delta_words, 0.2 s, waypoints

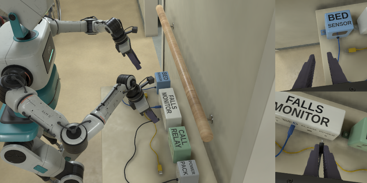R 31 962 964, 42 90 12, 27 0 -96, 11. L -38 906 1304, 42 91 4, 10 0 -99, 32. Base. Camera 1026, -3 64 77, 100 4 0

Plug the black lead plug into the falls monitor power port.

R right 6 down 6 cw 7 close 11 L right 0 B500500500
